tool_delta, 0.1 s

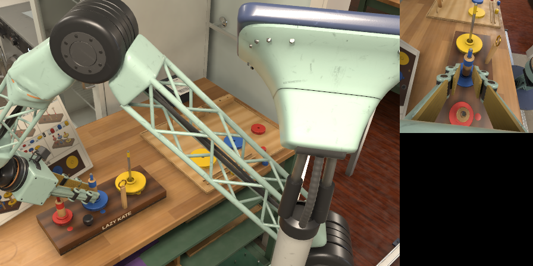R -293 916 875, 54 71 46, 64 0 -77, 32. Base. Camera 1012, 2 62 79, 100 -4 0

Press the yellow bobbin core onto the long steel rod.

R508500473
